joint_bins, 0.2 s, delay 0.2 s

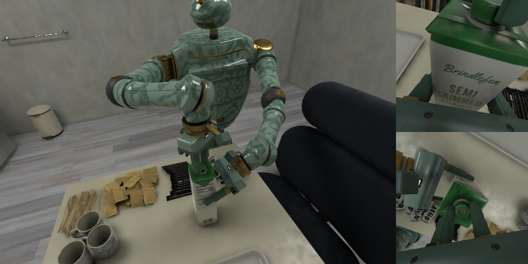R joints 109 35 -85 77 -129 123 141, 598 -224 242, 1 0 -100, 64 -77 0, 26. L joints 79 -13 -66 35 -86 58 -85, 598 -224 131, 1 -89 -46, -100 -1 0, 69. Torso joints 241. Camera 985 -316 633, -80 19 -57, 28 96 -8

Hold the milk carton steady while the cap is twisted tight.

128 128 129 127 127 130 136 47 128 128 128 129 128 128 129 154 128
